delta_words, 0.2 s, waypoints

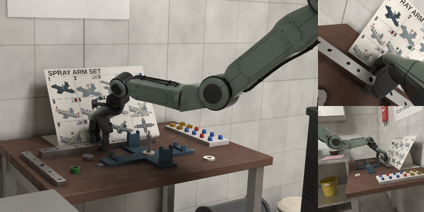R -193 468 1661, 0 100 0, -54 0 84, 34, tips 20 30 148, 31 83 150, 8 83 150, -13 48 73. Base. Camera 487, 1 19 98, 100 -3 0

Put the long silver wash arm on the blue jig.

R up 2 close 15t503531490i498482495m499483494r500501497
